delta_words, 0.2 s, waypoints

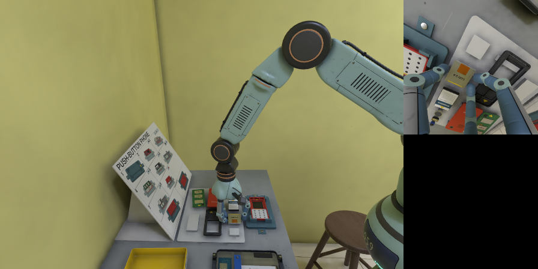R 55 550 696, 0 100 0, -100 0 9, 38, tips 0 -54 147, 12 7 147, -12 7 147. Base. Camera 573, -2 34 94, 100 6 0

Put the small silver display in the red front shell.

R down 2 tipaway 0 close 1t500500500i500499500m501499500
